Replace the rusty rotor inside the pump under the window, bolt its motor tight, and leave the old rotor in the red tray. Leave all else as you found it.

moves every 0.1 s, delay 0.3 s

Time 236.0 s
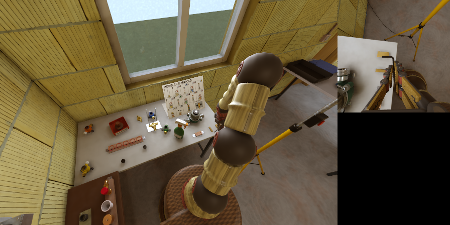C552 R601713378522598503548493412004e566552329

R498515513497507519500
R497521511497506516500
R497522506498504510500
R498518502
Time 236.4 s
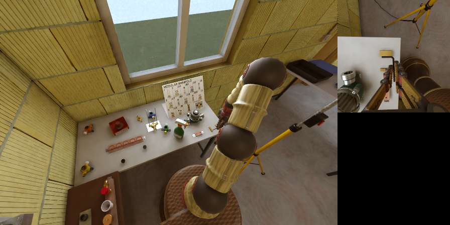C552 R601716383497600496540498408004e575558333

R499510499
R499504498
hold
hold
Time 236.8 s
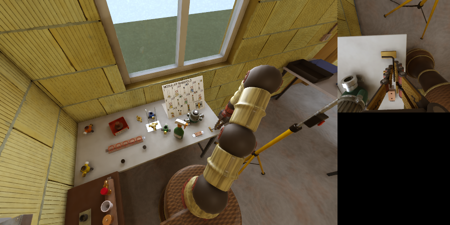C552 R600725386485599494536500407004e582568338

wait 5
R498497498
hold
hold
hold
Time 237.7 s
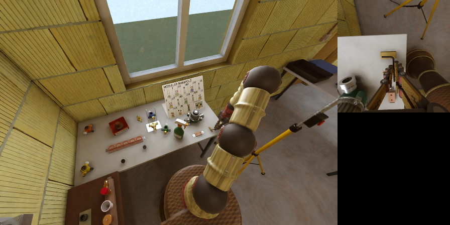C552 R601726386485599494536500407004e582569339

hold
R500502499501500501500
R501506499502500502500
R501507499503499502500
R501505500
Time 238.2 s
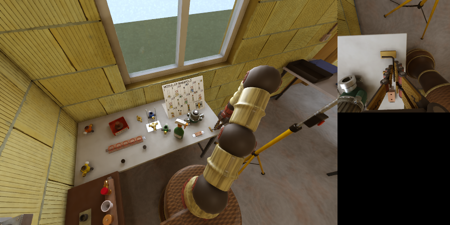C552 R600726386485599494536500407004e582569339

R500503499
R499503499
hold
hold
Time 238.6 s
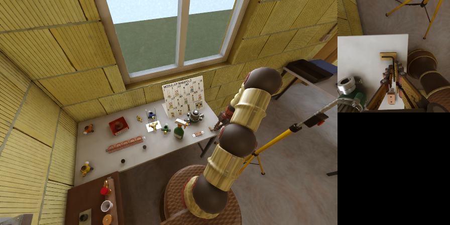C552 R601729386483598497537504407004e584571340

hold
R500499499500500500516
hold
hold
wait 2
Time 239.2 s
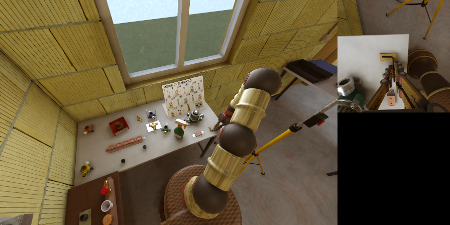C552 R601730386483598497537504407004e585572340

R499499498
hold
hold
hold
